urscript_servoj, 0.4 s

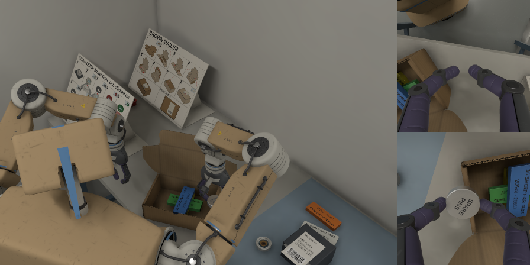R joints 124 22 -119 102 -69 25 86, 402 -210 922, 0 -1 -100, 16 99 -1, 42, tips 0 -31 146, 0 27 146. L joints 124 9 -113 99 -68 28 69, 385 118 930, 0 0 -100, 33 94 0, 12, tips 0 15 146, 0 -14 147. Torso joints 429. Base. Camera -477 -460 1983, 72 25 -65, 32 -95 0
servoj([2.1656, 0.3911, -2.0705, 1.7842, -1.2044, 0.4354, 1.5045]) # right
rq_move(171) # right
set_thumb([0.000, -0.031, 0.146]) # right
set_index([0.000, 0.027, 0.146]) # right
servoj([2.1556, 0.1550, -1.9723, 1.7231, -1.1859, 0.4811, 1.2115]) # left
rq_move(230) # left
set_thumb([0.000, 0.015, 0.146]) # left
set_index([0.000, -0.014, 0.147]) # left
set_torso([0.429])
set_base([0.000, 0.000, 0.0000])

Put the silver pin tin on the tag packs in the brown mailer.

servoj([2.0880, 0.0893, -2.0355, 1.5103, -1.1784, 0.4898, 1.3968]) # right
rq_move(201) # right
set_thumb([0.000, -0.018, 0.143]) # right
set_index([0.000, 0.009, 0.141]) # right
servoj([2.1560, 0.1572, -1.9718, 1.7253, -1.1856, 0.4803, 1.2117]) # left
rq_move(229) # left
set_thumb([0.000, 0.016, 0.146]) # left
set_index([0.000, -0.014, 0.146]) # left
set_base([0.000, 0.000, -0.0002])
